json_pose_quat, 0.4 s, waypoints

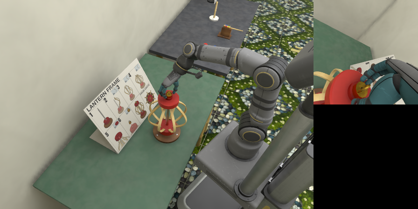R 411 115 303, 0 -1 -100, 30 95 -1, 34, tips 12 16 104, 20 62 105, 6 63 105. Base. Camera -57 639 1066, 46 -44 -77, -69 -72 0
{"arm": {"position": [0.411, 0.115, 0.303], "rotation": [0.000, -0.153, -0.988, 0.004], "gripper": 0.034, "thumb": [0.012, 0.016, 0.104], "index": [0.020, 0.062, 0.105], "middle": [0.006, 0.063, 0.105]}, "base": [0.000, 0.000, 0.000]}

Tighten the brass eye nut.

{"arm": {"position": [0.412, 0.116, 0.303], "rotation": [0.001, 0.296, -0.955, 0.000], "gripper": 0.033, "thumb": [0.013, 0.015, 0.104]}}
